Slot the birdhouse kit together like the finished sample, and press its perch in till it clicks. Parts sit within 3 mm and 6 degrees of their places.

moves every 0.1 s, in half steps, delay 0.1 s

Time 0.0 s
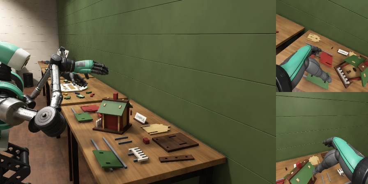C513 R447549558543561567589457482096t515488623i521606624m504606625r487607622l472604602e420581463 L400584660564561454451487414096t515512623i521394624m504394625r487393622l472396602e305619654

hold
R498492499e502504508 L498492500
R496478499e501506520 L498476499e498480499
R496460499501500498500e499498527 L497460497501500498500e493460496
R495448497e496490532 L496448499e493450496
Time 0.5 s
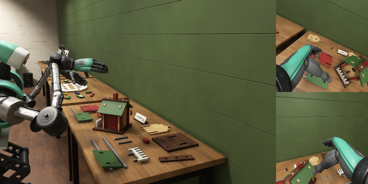C513 R447545558543561567589457482096t515488623i521606624m504606625r487607622l472604602e420582466 L400580660565561454451487414096t515512623i521394624m504394625r487393622l472396602e305617654

R497448497e494486534 L496446499e497446497
R500454500e493482529 L500452500e497450495
R502462501e489478519 L502462500e494454493
R502464501e488480518 L502466500e494458491
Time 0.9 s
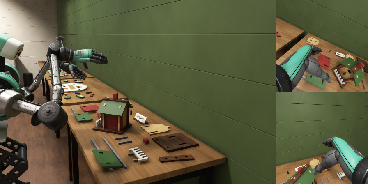C513 R446534558543560567588457482096t515488623i521606624m504606625r487607622l472604602e419579472 L399569660565561454450488414096t515512623i521394624m504394625r487393622l472396602e304606653

R500464502e489482521 L500464500e496458493
R500466502498500500500e487484522 L500464502e496458493
R502472501e485490522 L502472501e494460491
R504482501e483500523 L502482501499500502500e493468489
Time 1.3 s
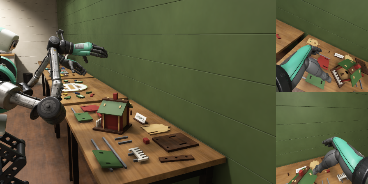C513 R446526558543561567588457482096t515488623i521606624m504606625r487607622l472604602e416575476 L400561660565561454450488414096t515512623i521394624m504394625r487393622l472396602e303597651

R504496501500500502500e488514524 L502496500
Re496512517
hold
L500496502
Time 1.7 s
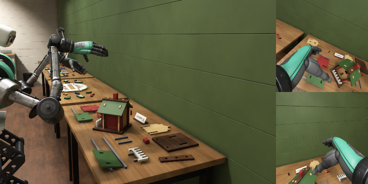C513 R447526558542561567589458482096t515488623i521606624m504606625r487607622l472604602e414576481 L400561660564561454450487414096t515512623i521394624m504394625r487393622l472396602e302593650

hold
hold
B504503500
B511506499
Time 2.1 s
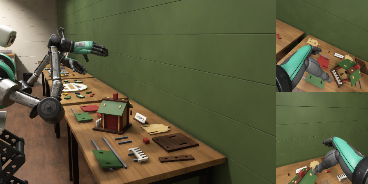C513 R447525558543561567589457482096t515488623i521606624m504606625r487607622l472604602e414576481 L400560660564561454450487414096t515512623i521394624m504394625r487393622l472396602e302593650

B518510499
B523514499
B529517499
B533519498
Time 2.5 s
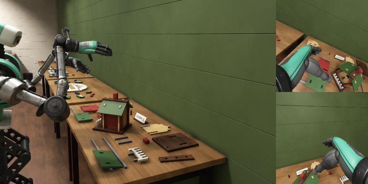C513 R452525566543561567589457482096t515488623i521606624m504606625r487607622l472604602e418576487 L406560668564561454450487414096t515512623i521394624m504394625r487393622l472396602e306593657

B536521498
B538522498
R500500502 B540523498
B540523498
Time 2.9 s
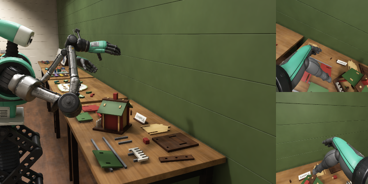C513 R463525581543561567589457481096t515488623i521606624m504606625r487607622l472604602e428576502 L417560683564561453450487415096t515512623i521394624m504394625r487393622l472396602e317593672

B538522498
B536521498
B533519498
B529517499
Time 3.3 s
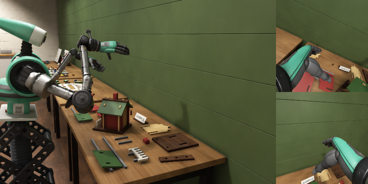C513 R474525596544561566588457481096t515488623i521606624m504606625r487607622l472604602e438576517 L428560698563561453449487415096t515512623i521394624m504394625r487393622l472396602e328593688

B523514499
B517510499
B511506499
hold
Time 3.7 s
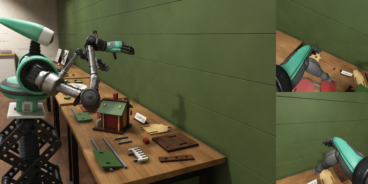C513 R480526605544561566588458481096t515488623i521606624m504606625r487607622l472604602e445576527 L435561707563561452449487415096t515512623i521394624m504394625r487393622l472396602e336593698

hold
hold
hold
hold
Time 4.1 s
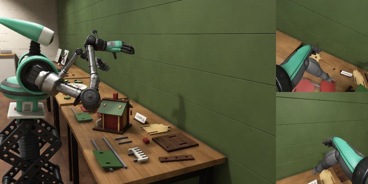C513 R480525604544561566588457480096t515488623i521606624m504606625r487607622l472604602e445576528 L435560707563561453449487415096t515512623i521394624m504394625r487393622l472396602e337593699

hold
hold
hold
hold
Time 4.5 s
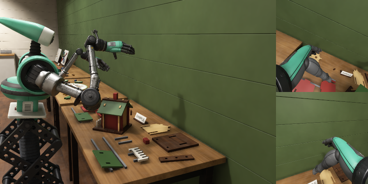C513 R480525605544561566588457481096t515488623i521606624m504606625r487607622l472604602e446576528 L435560707563561453449487415096t515512623i521394624m504394625r487393622l472396602e336593699

Lt500501500i500498500
Lt500507497i500492496m500495498r500498499
Lt498515492i500486492m500487492r500491495l500495497
Lt500520488i500480487m500484489r500488492l499491494
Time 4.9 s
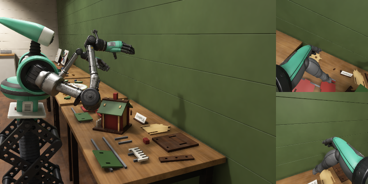C513 R480525605544561566588457481096t515488623i521606624m504606625r487607622l472604602e445576528 L435560707563561453449487415096t515515622i521392623m504391624r487392621l472396602e336593699

Lt501517487i500481485m500485488r500480486l498484486
Lt501511490i500488490l498484484
Li500494493m500491493
Lr500496496
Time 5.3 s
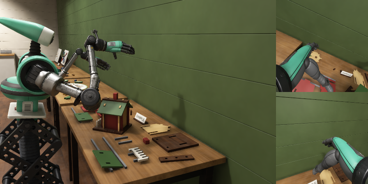C513 R480525605544561566588457480096t515488623i521606624m504606625r487607622l472604602e446576528 L435560707563561453449487415096t515536608i521372609m504374611r487372607l471381590e337593699

Ll499496495
hold
Ri501500500r500492501l500499501 Ll499497496
Ri502500500m501500500r500462496l502480507
Rm502500500r502437471l505448498
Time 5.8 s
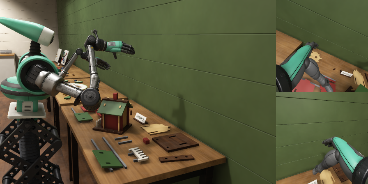C513 R480525605544561566588457480096t515488623i521606624m504606625r487605622l472604602e446576528 L435560707563561453449487415096t515536607i521370607m504369608r487369605l470377586e337593699

Ri502500500m502500500r502446450l507437471
Rr502473451l505458452
Rr501495472
Rl501500484
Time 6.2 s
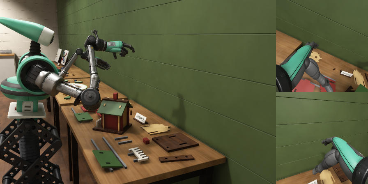C513 R480525605544561566588457480096t515488623i524605624m506606625r489540577l479538579e446576528 L435560707563561453449487415096t515536607i521370607m504369608r487369605l470377586e337593699

Rl501500498
R496506509500500502500t500505501i500492501m500494500r500500498l500500497 L501506496502504500500t500495505i500505505m500505505r500505504l501504504
R491518523503500505500t500511501i500486501m500489500 L503516489506510499500
R485530539507502513500t500511501i500486501m500488500r500500499 L504524483508520498500i500505504m500505504r500505504
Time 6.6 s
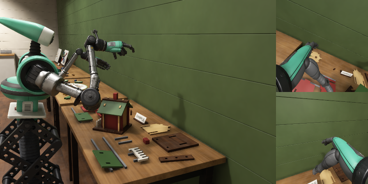C513 R480526605544561566589458480096t515489623i524603625m506605625r490540567l479538562e446576528 L435561707563561452448488416096t515536608i521371608m504370609r487370605l470378587e336593699

R482540550511504520500t500513500i500489500m500488500 L505530478512528497500t500497503i500504503m500504503r500503503
R480544557517504525500t500512500i500489500m500488500 L507532478514530498500t500494503i500505503m500503501r500502502
R480546557518502528500t500513500i500489500m500488500 L509534477516532498500t500500499i500501501m500502501
R481544553518502528500t500513500i500489500m500488500 L508532475515534496500t500496502i500503502m500502501
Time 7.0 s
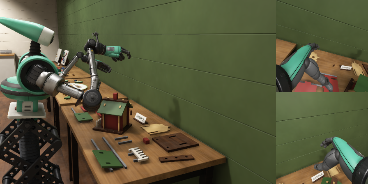C513 R476534615537560571593472475068t515504624i524586626m506589625r490540566l478539559e445580537 L436567702554565447433495426096t515530613i521378613m504376614r487376610l472383593e334596697

R482542550518504528500t500512500i500488500m500488500 L506532476515534496500t500486507i500508503m500505502
R482542550518504528500t500510500i500489500m500488500e486522541 L506532476516534498500t500500501i500501500m501500500
R482542550518502528500t500509500i500494500m500495500 L506532476514532498500t500504498i500496499m500498500
R482540550518502528500t500502500i500497500m500495500 L508532475514532498500i500494497
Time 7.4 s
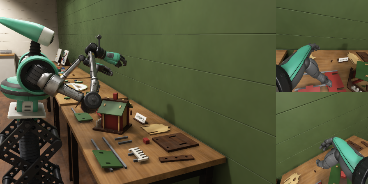C513 R471543627526557578596496471039t515519624i524572626m506574625r490540566l478539559e442586547 L437574696541571442416504446096t515521618i521384616m504380615r487376610l472383593e334597695

R481540548516504529500t500503500m500497500 L508532475515534496500i500497499
R483538546515504527500t500502499i500497499m500498499e481520530 L506532476515534496500
R484536543517502527500t501515497i499492498m500493498r500501498l501501498e487512514 L506532476516532498500
R487530536514502523500t500501500i500499500m500499500r500501500l501500500e495506503 L508532475516532498500
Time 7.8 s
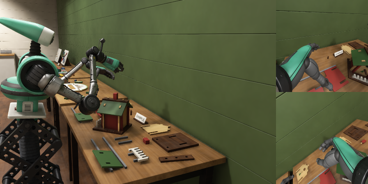C513 R467552638516551584593520470030t515524624i524568626m506569625r490540566l478539559e437591555 L438582691528576442406511469096t515529613i521377613m504376615r487376610l472383593e335598695

R490522523510502516500t501509498i499496499m500495499r500500499l501500499e498502500 L508532475515534496500
R493512514506502509500t499494501i500504501m500502501r500500501l500500501e500502500 L506532474515534496500
L506532474514532498500
R500500500r500500501l500500501 L506534476514532498500
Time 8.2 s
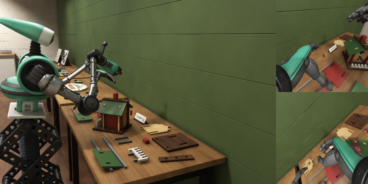C513 R464556644511546588589534471018t516531623i523564625m506565624r490540565l479539559e436592555 L439589686515583446401515496096t515529613i521377613m504376615r487376610l472383593e339598694

L508534475516534498500
L508534473515534496500
L505532472515532496500
L506534474516532498500
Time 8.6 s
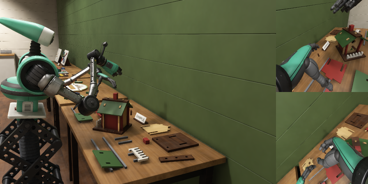C513 R464557644511546588589535471027t515525624i523568625m506568625r490540566l479539560e436592555 L440597680504588453404516522096t515529613i521377613m504376615r487376610l472383593e344598694

L506534474516534498500
L507536471515534496500
L505538472515532496500
L505538472516532498500
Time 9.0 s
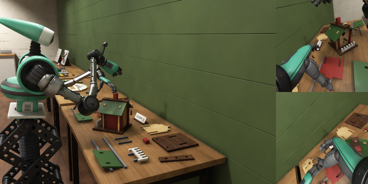C513 R464557644511546588589534471027t515525624i523568625m506568625r490540566l479539560e436592555 L441605675495593464413514548096t515529613i521377613m504376615r487376610l472383593e349597692

L505538472514532498500
L507540469514532497500
L506542467515534496500
L504546468516534498500
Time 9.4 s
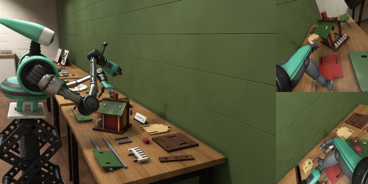C513 R464557644511546588589534471027t515525624i523568625m506568625r490540566l479539560e436592555 L442614669490597476428509568096t515529613i521377613m504376615r487376610l472383593e354597690

L504550468516532498500
L503550472512524497500
L503544479506514499500
L501532487502506500500
